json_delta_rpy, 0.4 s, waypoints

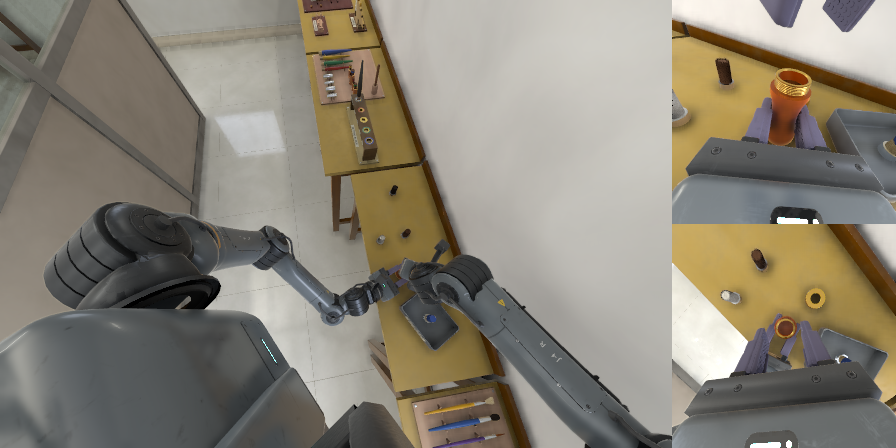R 453 -8 146, 33 15 -93, 47 -88 2, 46. L 462 -7 38, 97 -16 -21, -16 -99 -1, 34. Base. Camera 195 43 825, 23 28 -93, 78 -63 0

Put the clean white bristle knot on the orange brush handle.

{"right": {"position": {"x": 22.7, "y": 112.6, "z": -4.3}, "rotation": {"roll": 0.5, "pitch": 1.2, "yaw": 7.8}}, "left": {"position": {"x": 0.1, "y": 0.5, "z": 0.2}, "grip": 0.00}, "base": {"forward": -0.1, "left": -0.1, "turn_left": 0.0}}
